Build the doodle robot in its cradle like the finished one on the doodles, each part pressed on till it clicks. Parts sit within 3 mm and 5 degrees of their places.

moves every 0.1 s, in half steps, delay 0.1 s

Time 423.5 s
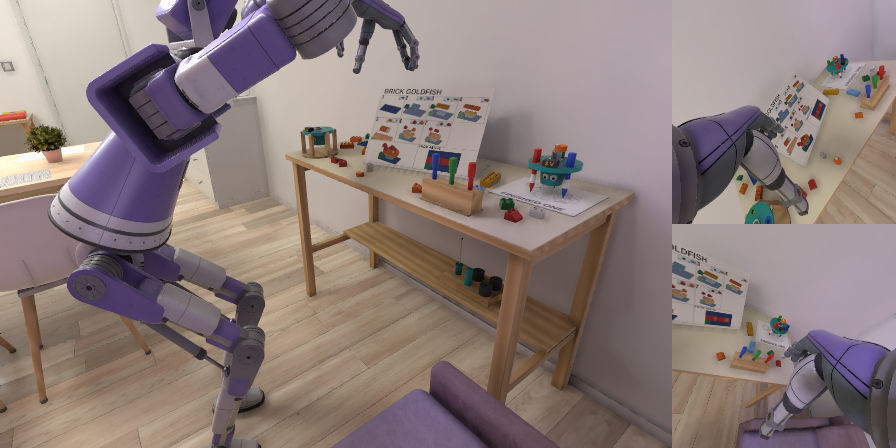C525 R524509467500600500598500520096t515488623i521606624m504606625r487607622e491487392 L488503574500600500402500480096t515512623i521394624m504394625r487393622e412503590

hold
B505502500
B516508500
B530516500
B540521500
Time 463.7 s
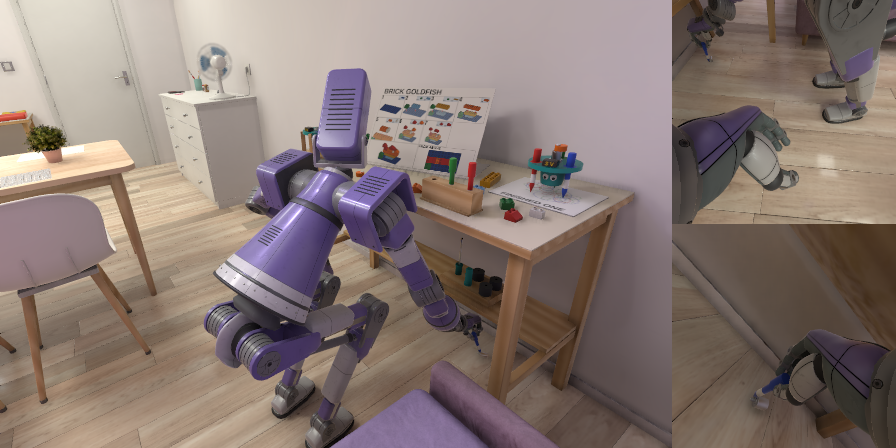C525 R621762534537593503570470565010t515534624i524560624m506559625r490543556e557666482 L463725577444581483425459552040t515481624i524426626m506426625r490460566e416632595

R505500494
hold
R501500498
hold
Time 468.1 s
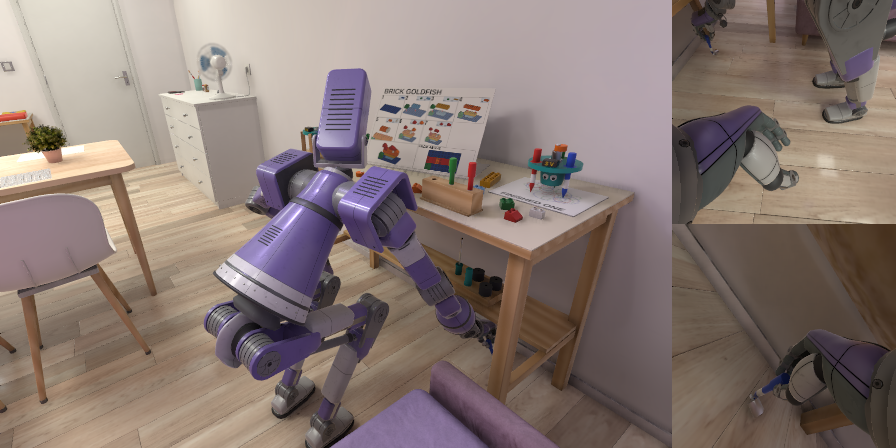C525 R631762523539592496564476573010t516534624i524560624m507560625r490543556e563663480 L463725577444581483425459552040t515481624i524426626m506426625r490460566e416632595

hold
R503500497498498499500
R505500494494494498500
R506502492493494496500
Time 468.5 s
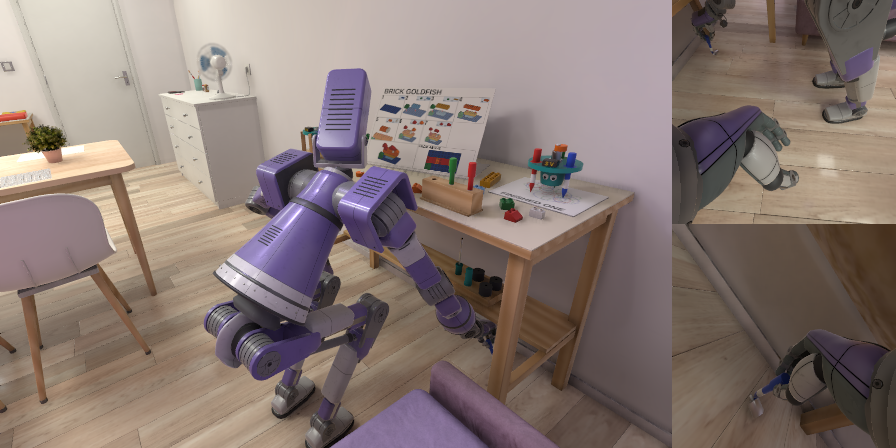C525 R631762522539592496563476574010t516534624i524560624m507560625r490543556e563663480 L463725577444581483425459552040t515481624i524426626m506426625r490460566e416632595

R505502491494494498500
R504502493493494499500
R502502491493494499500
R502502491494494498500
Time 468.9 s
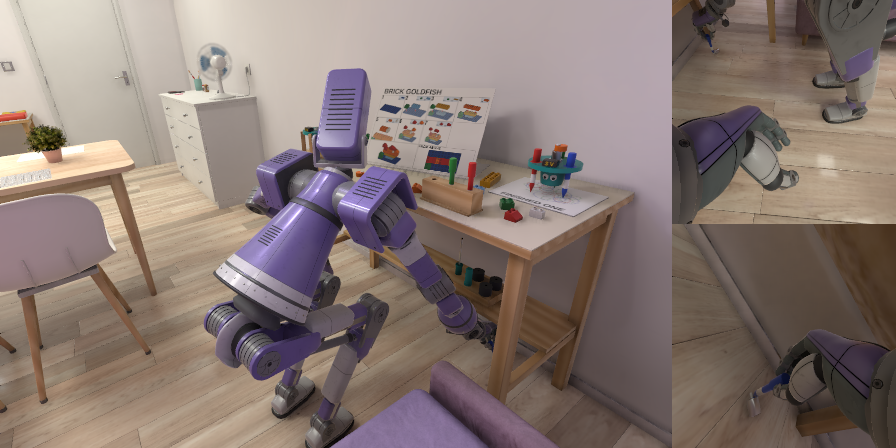C525 R632762520541591493559479578010t516534624i524561624m507560625r490543556e564662481 L463725577444581483425459552040t515481624i524426626m506426625r490460566e416632595

R502502488493494496500
R502502491493494496500
R500502490494494498500
hold
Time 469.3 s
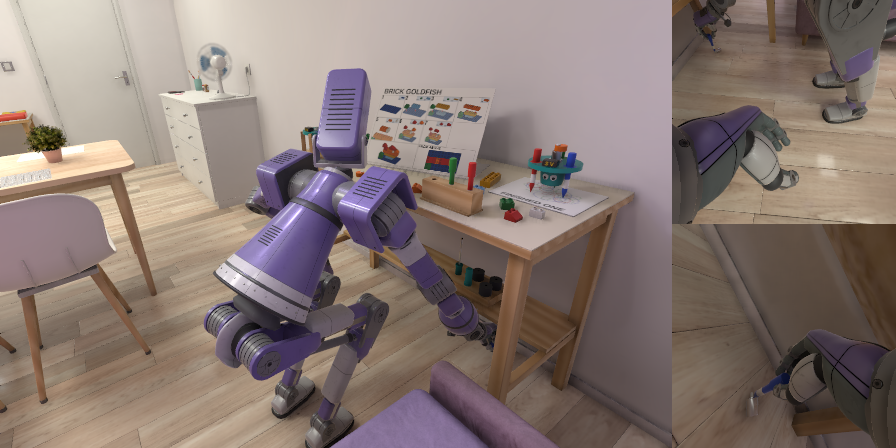C525 R633763518543590491555482581010t516534624i524561624m507560625r490543556e564662480 L463725577444581483425459552040t515481624i524426626m506426625r490460566e416632595

hold
hold
hold
hold
R501500496497498500500
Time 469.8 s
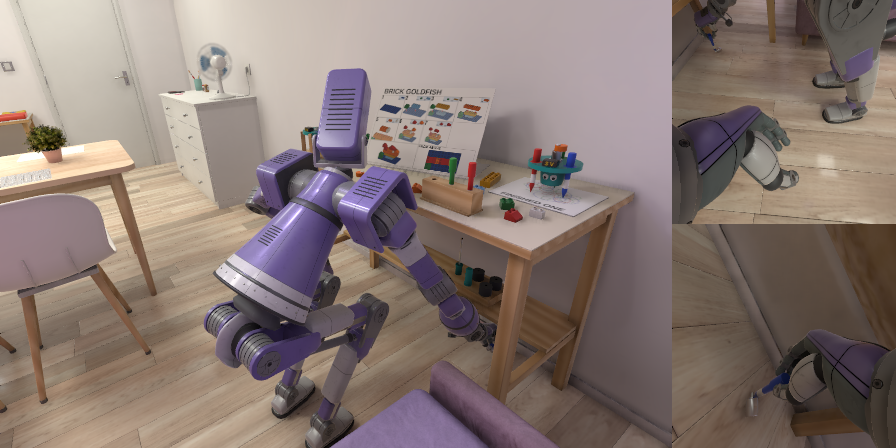C525 R633763518544589490554483583010t516534624i524561624m507560625r490543556e564662480 L463725577444581483425459552040t515481624i524426626m506426625r490460566e416632595

R502502491496498499500
R502502488496498499500
R502500488496498499500
R503500487494498501500
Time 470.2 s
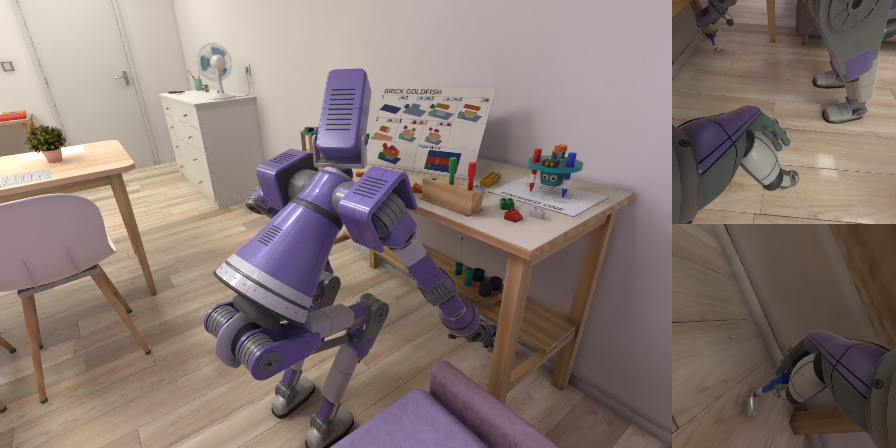C525 R633763516544589489552485584010t516534624i524561624m507560625r490543556e564662479 L463725577444581483425459552040t515481624i524426626m506426625r490460566e416632595

R500500490497496500500
hold
R500500497
hold
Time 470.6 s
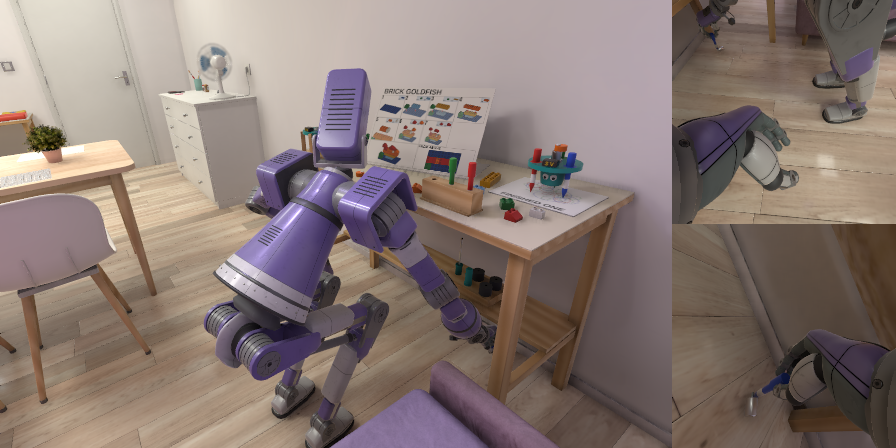C525 R633763514544589488551486585010t516534624i524561624m507560625r490543556e565663475 L463725577444581483425459552040t515481624i524426626m506426625r490460566e416632595

hold
hold
R499502502
R499504504
R495504503500502500500
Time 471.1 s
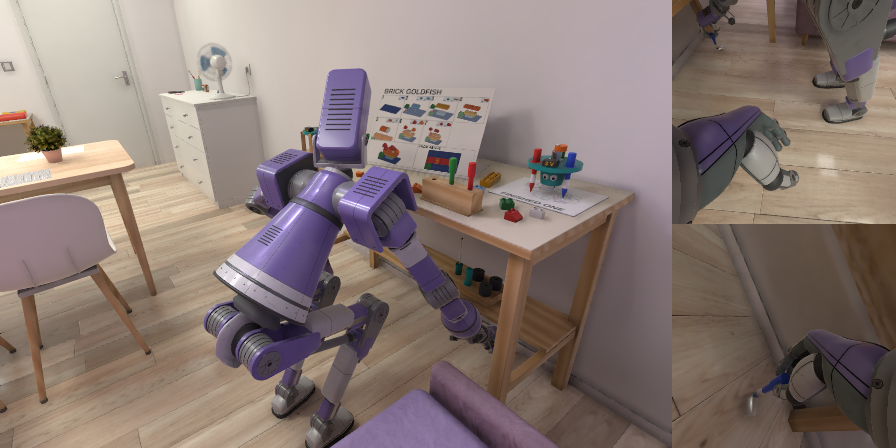C525 R633763514544589488551486585010t516534624i524561624m507560625r490543556e565662476 L463725577444581483425459552040t515481624i524426626m506426625r490460566e416632595

R490500502502502501500
R487498500503502503500
R487498500
R486498499503502500500
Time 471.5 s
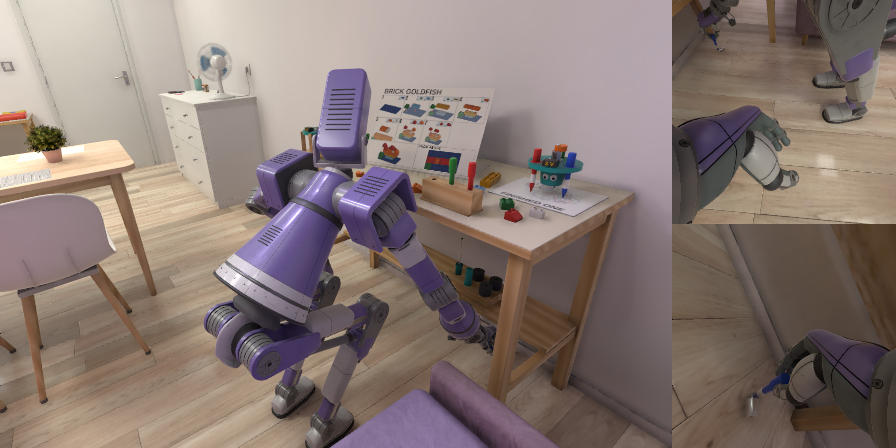C525 R631764515543589488552486584010t516534624i524561624m507560625r490543556e564663473 L463725577444581483425459552040t515481624i524426626m506426625r490460566e416632595

R486498499504502501500
R486498499504502501500
R486498499504502501500e498504480
R486500499504504501500
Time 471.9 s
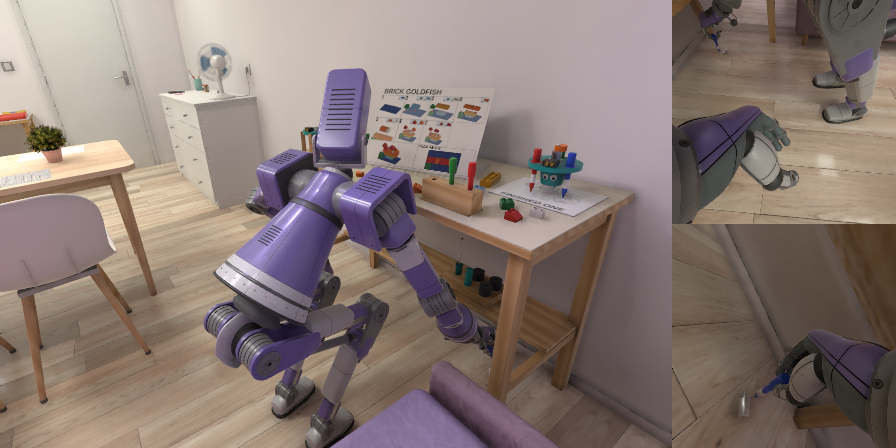C525 R628763515543590490553484583010t516534624i524561624m507560625r490543556e561665468 L463725577444581483425459552040t515481624i524426626m506426625r490460566e416632595

R487500497
R484498500503502503500
R486498499503502503500
R486500499504502501500
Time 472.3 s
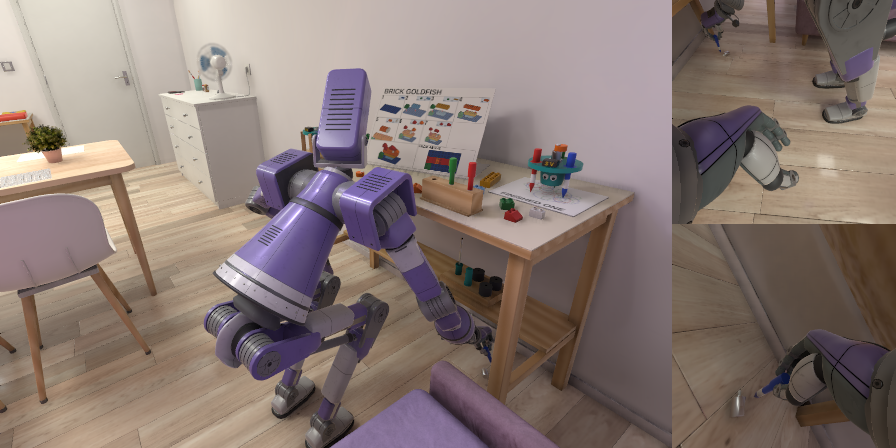C525 R625763514542591491555483582010t516534624i524561624m507560625r490543556e560665464 L463725577444581483425459552040t515481624i524426626m506426625r490460566e416632595

R486500499504502501500
R486498499503502503500
R487498500503502503500
R487500500
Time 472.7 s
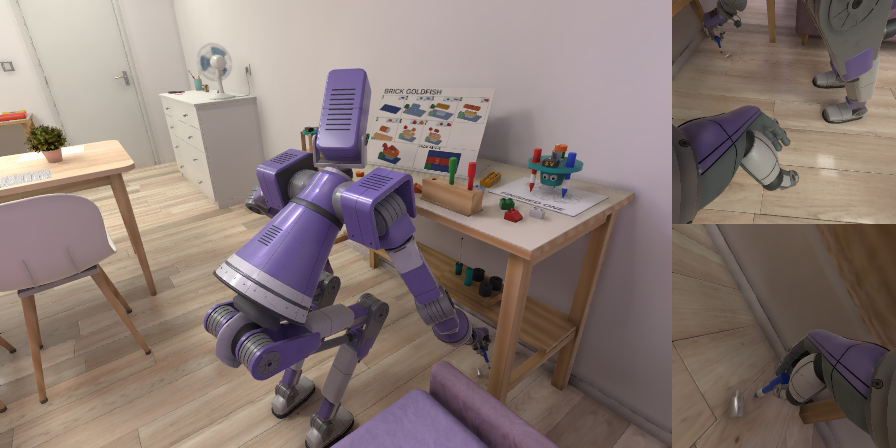C525 R622763514540591493557481580010t516534624i524561624m507560625r490543556e559666461 L463725577444581483425459552040t515481624i524426626m506426625r490460566e416632595

R487500500503502500500
R490498500503502500500
R493500499
R496500499502500501500
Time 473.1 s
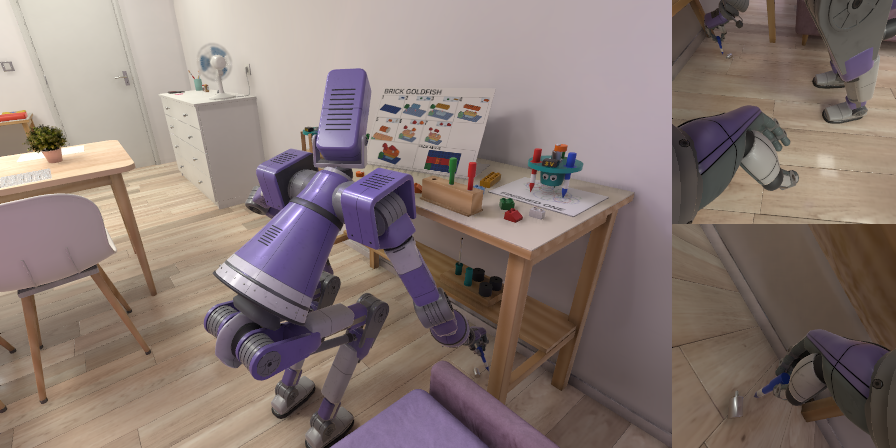C525 R619763514540592494558480579010t516534624i524561624m507560625r490543556e557666459 L463725577444581483425459552040t515481624i524426626m506426625r490460566e416632595

R497500500
hold
hold
hold
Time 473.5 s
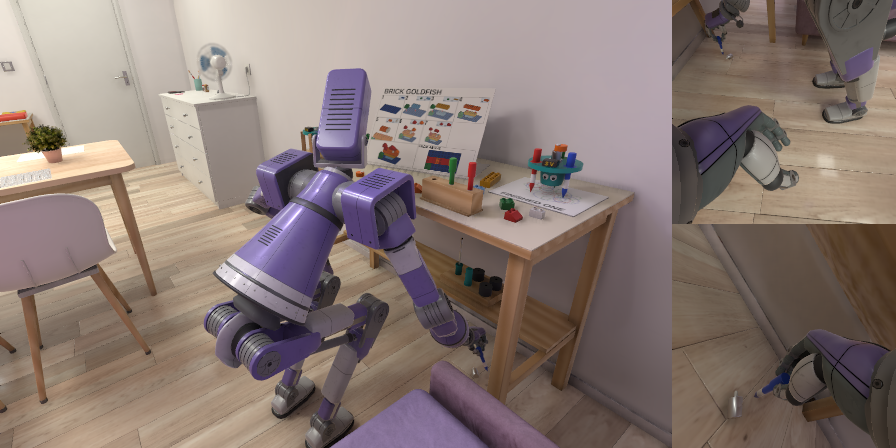C525 R619763514539592495558480579010t516534624i524561624m507560625r490543556e557666458 L463725577444581483425459552040t515481624i524426626m506426625r490460566e416632595

R494498511502514501500
R486494520502526504500
R482494522503532505500t501518494i499493498m499491496
R483496517503536505500t501516494m499492496
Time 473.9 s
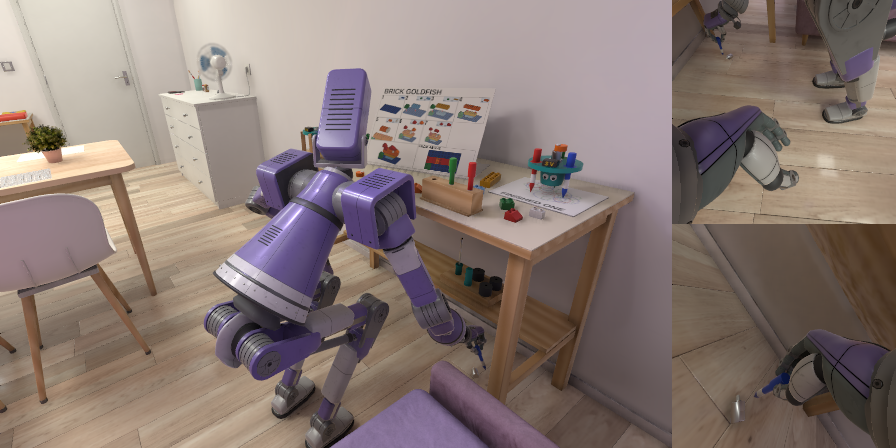C525 R617762516537593492565480573010t516534624i524561624m507560625r490543556e555667459 L463725577444581483425459552040t515481624i524426626m506426625r490460566e416632595

R483498514501534506500
R484498513501530506500t501516495m500492497
R490498510502524504500
R493500505502516501500
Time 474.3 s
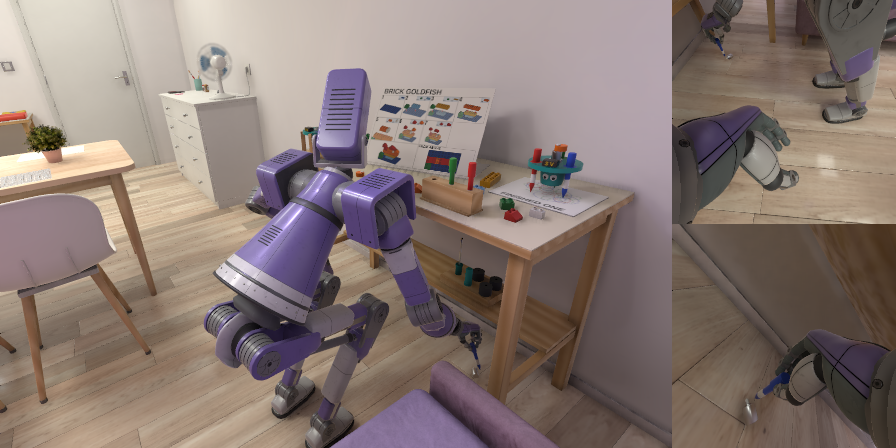C525 R613762519530594485582482554010t516535624i524561625m506560625r490543556e551669464 L463725577444581483425459552040t515481624i524426626m506426625r490460566e416632595

R497500503500508500500
R500500500500502500500
hold
hold
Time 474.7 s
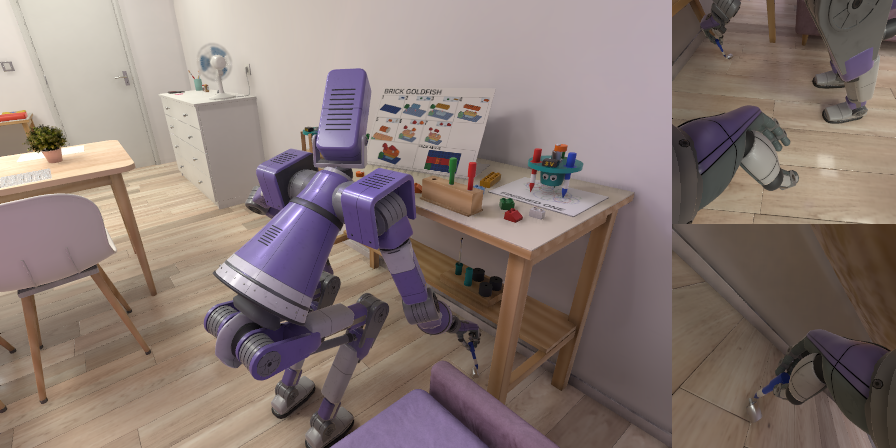C525 R612761519528594484586482548010t516535624i524561625m507560625r490543556e550670466 L463725577444581483425459552040t515481624i524426626m506426625r490460566e416632595

R499500494
R498500490
R499500489
R502500488499502502500
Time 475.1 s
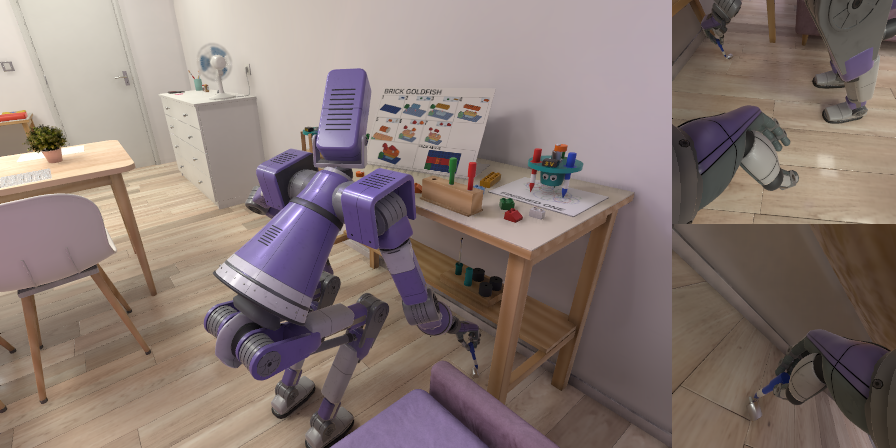C525 R612761519528595484586482548010t516535624i524561625m507560625r490543556e550670465 L463725577444581483425459552040t515481624i524426626m506426625r490460566e416632595

R503500490
R503498490497500503500
R503498490
R503500490499500502500
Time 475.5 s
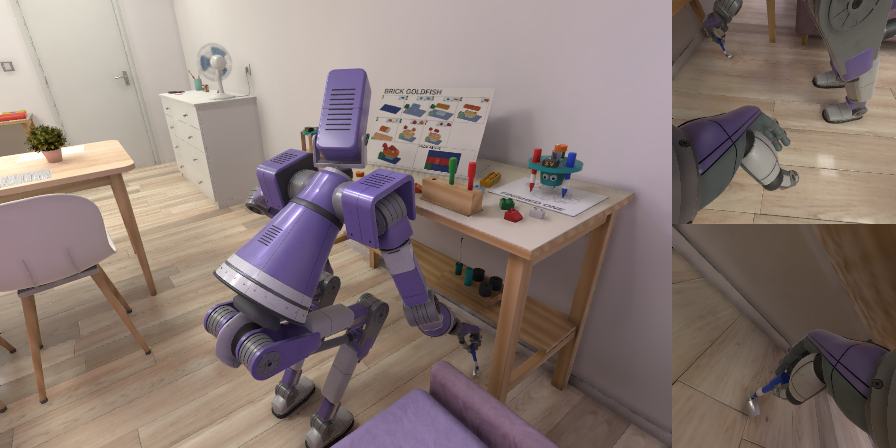C525 R612761516527595483587484547010t516535624i524561625m507560625r490543556e550670463 L463725577444581483425459552040t515481624i524426626m506426625r490460566e416632595

R503500490499500502500
R503500490
R501500493499500502500
hold
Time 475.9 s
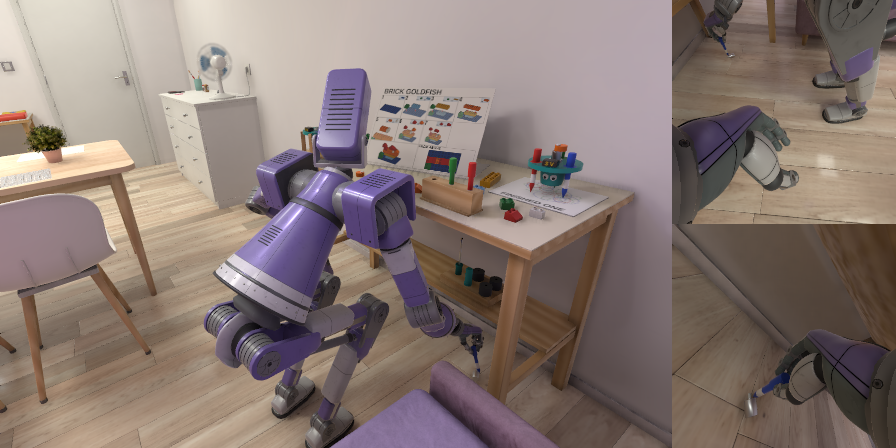C525 R613761514526595482587485548010t516535624i524561625m507560625r490543556e551669462 L463725577444581483425459552040t515481624i524426626m506426625r490460566e416632595

hold
hold
R500500503
R501500506
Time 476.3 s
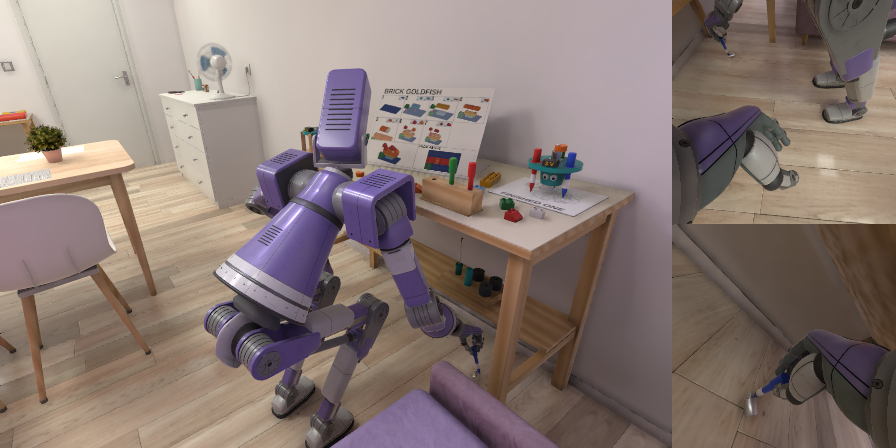C525 R613761514526595482587486548010t516535624i524561625m507560625r490543556e551669461 L463725577444581483425459552040t515481624i524426626m506426625r490460566e416632595

R501500506
R499500504
R495500503502500501500
R492500504500500503500
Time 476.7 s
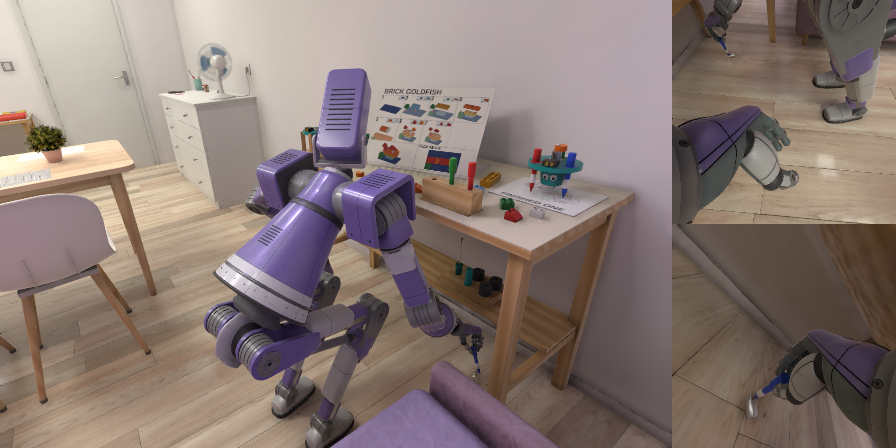C525 R613761514525595481587486548010t516535624i524561625m507560625r490543556e551669462 L463725577444581483425459552040t515481624i524426626m506426625r490460566e416632595

R488498505502500504500
R481498508502498504500
R474498510502498507500
R464498515502498510500
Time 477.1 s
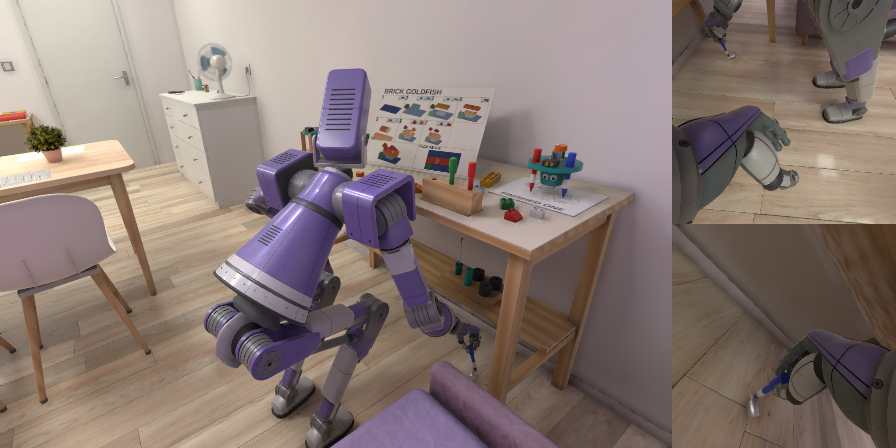C525 R610761516523596483587488548010t516535624i524561625m507560625r490543556e550670461 L463725577444581483425459552040t515481624i524426626m506426625r490460566e416632595

R455498520504496511500
R443498525505494512500
R433498531507494516500
R428496534508494519500
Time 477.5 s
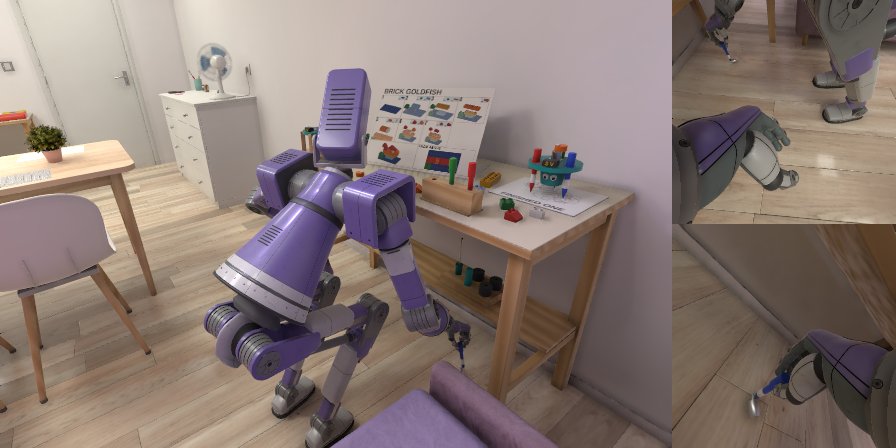C525 R600761520516598486586493550010t516535624i524561625m507560625r490543556e548670458 L463725577444581483425459552040t515481624i524426626m506426625r490460566e416632595

R435494529504494517500
R454490522504496511500
R470486514504498508500t501517494i498491497m499491495
R485486506
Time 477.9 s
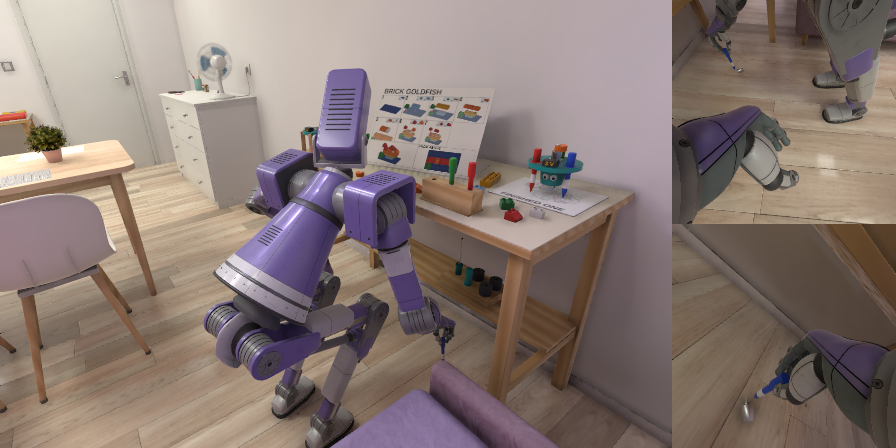C525 R586759526505599491585501553010t516535624i524561625m507560625r490543556e545671456 L463725577444581483425459552040t515481624i524426626m506426625r490460566e416632595

hold
Rm500491496
hold
R502498501
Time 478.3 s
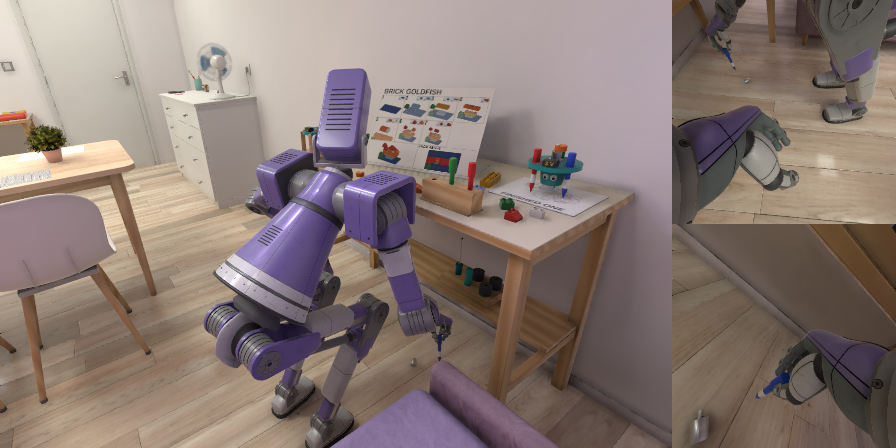C525 R584757527503600491584502554010t516535624i524561625m506560625r490543556e545671455 L463725577444581483425459552040t515481624i524426626m506426625r490460566e416632595

hold
hold
hold
hold
